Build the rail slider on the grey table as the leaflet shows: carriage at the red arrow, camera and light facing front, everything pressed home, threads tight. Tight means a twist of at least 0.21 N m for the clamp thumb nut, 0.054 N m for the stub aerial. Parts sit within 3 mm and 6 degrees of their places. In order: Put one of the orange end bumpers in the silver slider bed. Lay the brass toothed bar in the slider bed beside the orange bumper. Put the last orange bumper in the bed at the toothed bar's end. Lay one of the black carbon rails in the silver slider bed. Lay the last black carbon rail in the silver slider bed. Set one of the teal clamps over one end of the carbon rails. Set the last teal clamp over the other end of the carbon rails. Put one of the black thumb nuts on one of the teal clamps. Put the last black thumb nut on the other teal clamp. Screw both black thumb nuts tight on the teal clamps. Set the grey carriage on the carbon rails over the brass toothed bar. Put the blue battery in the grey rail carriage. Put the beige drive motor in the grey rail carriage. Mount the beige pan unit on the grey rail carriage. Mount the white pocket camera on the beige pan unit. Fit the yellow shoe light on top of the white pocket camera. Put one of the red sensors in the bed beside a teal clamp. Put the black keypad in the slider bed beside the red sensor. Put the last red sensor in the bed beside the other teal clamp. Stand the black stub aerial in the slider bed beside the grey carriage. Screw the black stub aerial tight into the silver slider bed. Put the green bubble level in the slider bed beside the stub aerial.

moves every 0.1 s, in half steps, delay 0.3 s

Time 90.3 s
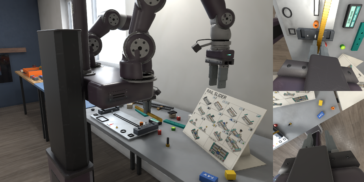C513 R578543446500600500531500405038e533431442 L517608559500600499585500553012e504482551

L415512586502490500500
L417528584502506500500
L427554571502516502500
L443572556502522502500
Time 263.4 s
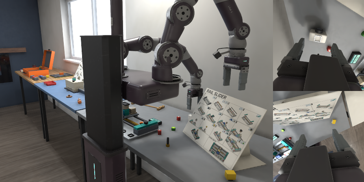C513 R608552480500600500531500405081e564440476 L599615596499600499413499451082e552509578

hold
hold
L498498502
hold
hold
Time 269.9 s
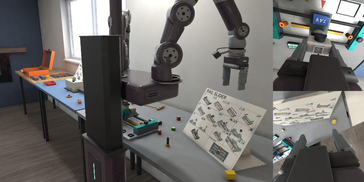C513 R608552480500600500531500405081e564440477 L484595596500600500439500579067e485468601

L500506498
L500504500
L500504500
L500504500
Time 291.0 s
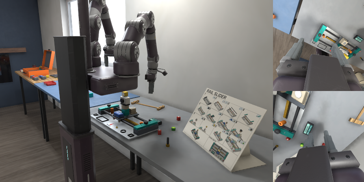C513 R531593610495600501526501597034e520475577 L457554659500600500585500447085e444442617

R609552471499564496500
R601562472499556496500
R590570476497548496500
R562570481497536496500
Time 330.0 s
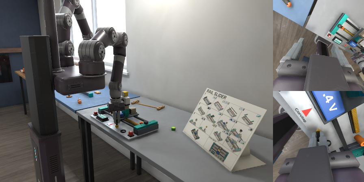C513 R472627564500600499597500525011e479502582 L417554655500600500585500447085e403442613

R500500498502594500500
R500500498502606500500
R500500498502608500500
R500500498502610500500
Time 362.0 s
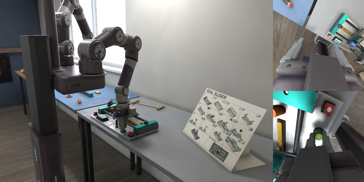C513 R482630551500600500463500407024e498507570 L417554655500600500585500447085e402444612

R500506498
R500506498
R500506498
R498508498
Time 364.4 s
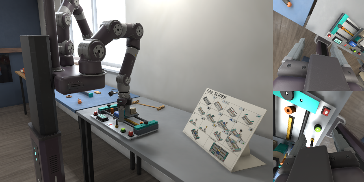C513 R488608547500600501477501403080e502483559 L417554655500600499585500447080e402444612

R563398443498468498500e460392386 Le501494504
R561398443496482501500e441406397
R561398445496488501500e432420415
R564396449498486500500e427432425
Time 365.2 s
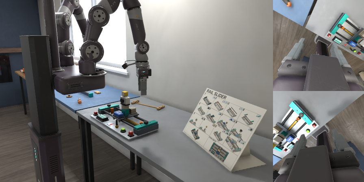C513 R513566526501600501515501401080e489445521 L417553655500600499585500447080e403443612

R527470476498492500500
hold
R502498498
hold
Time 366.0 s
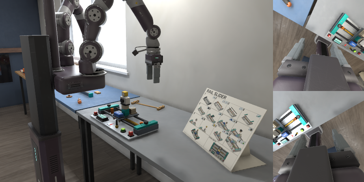C513 R524552516500600501530501405080e480439513 L417553655500600500585500447080e403443612

hold
hold
hold
hold
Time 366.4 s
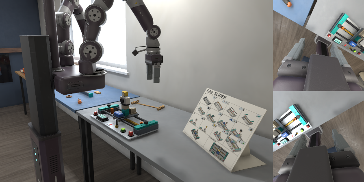C513 R524552516500600500530500405080e480439513 L417553655500600500585500447080e403443612

hold
hold
hold
hold
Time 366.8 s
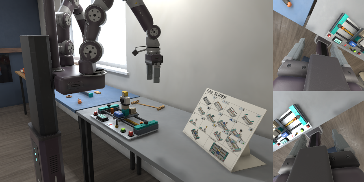C513 R524552516500600500530500405080e480439513 L417553655500600500585500447080e403443612

done
